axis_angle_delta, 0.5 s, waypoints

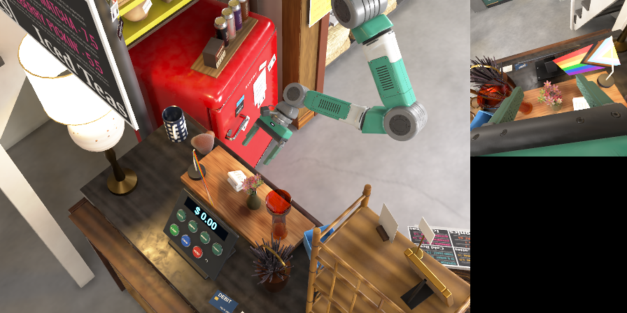R -124 -342 1212, -17 -79 -59, -98 21 0, 92. Base. Camera 541 -1153 2783, -38 40 -83, 80 60 -7

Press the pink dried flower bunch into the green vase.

done
